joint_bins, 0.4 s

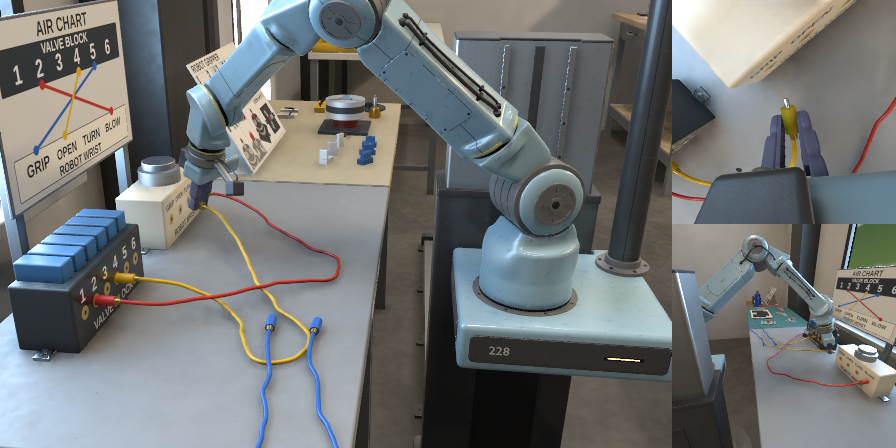R joints 71 42 -39 99 27 38 -22, -30 -578 94, -14 -29 -95, -91 42 1, 13. Torso joints 480. Camera 1095 -186 524, -92 -11 -38, -12 99 0

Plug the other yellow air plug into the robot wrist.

170 119 161 115 119 137 61 0 128
